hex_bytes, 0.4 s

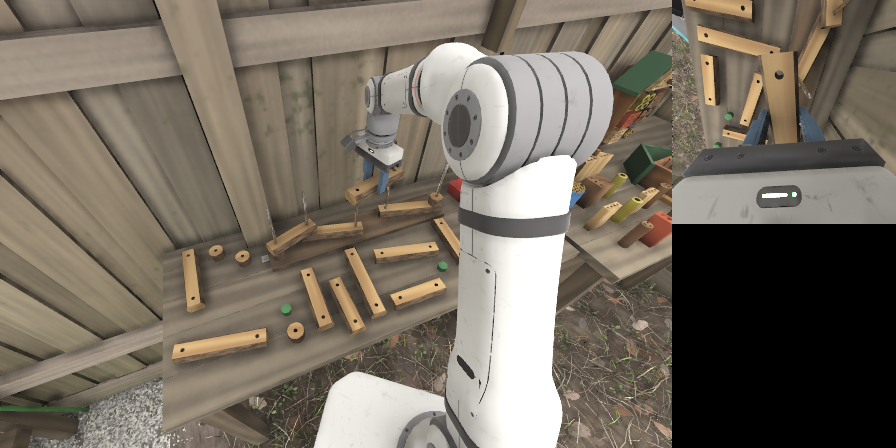R 98 473 569, 0 100 0, -61 0 79, 43. Base. Head 16 48. Camera 714, 0 74 67, 100 0 0

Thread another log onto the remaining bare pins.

63C9E37DF800800800B88800800800800800
